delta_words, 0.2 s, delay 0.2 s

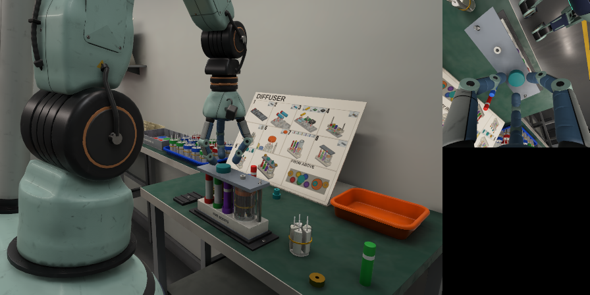R 6 201 689, 0 100 1, -93 0 36, 41, tips 0 -28 146, 25 15 146, -25 14 146. Base. Camera 360, 0 25 97, 100 0 0

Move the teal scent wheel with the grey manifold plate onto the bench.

R down 16 tipaway 0t500499500i500500500m500500500
